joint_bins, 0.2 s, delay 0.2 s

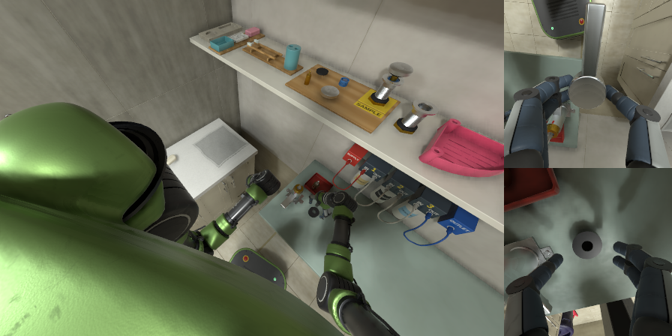R joints -8 9 77 33 -67 116, 535 -108 71, -3 -5 -100, -43 -90 5, 74, tips 0 -46 146, 12 45 147, -12 45 147. L joints -16 -12 120 -38 -104 -100, 380 193 190, -2 -5 -100, 26 96 -6, 41, tips 0 30 145, 12 -29 146, -12 -27 146. Torso joints 825. Base. Camera 92 36 976, 45 28 -85, 52 -85 0

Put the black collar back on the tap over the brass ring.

128 131 114 131 137 121 127 128 129 128 128 127 128 128 126 128 128 128 128 128 128 128 53 128 128 128 128 128 128 128 128 128 128 128 128 128
